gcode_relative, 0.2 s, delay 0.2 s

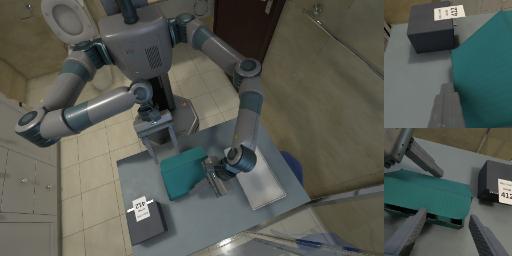R 642 -50 150, 58 0 -81, 7 -100 5, 76. L 790 -4 64, 4 -67 -74, -100 -5 0, 0. Base. Camera 903 -8 797, -46 12 -88, 35 93 -6

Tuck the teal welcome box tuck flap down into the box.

T1 G91 G1 X14.0 Y10.9 Z-2.9 A-12.9 B1.4 C16.8 S75.8
